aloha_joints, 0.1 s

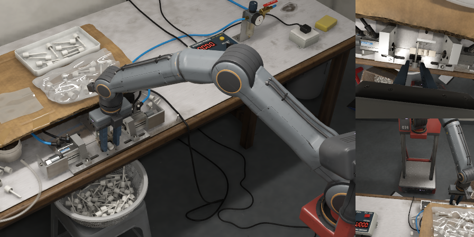R joints -24 50 72 -4 52 -154, 761 296 46, 11 0 -99, 0 -100 0, 35. Torso joints 536. Camera -429 994 1383, 58 -47 -67, -61 -79 3
[-0.423, 0.869, 1.261, -0.061, 0.915, -2.685, 0.27, 0.536]

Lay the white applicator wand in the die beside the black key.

[-0.423, 0.860, 1.263, -0.061, 0.921, -2.685, 0.27, 0.536]
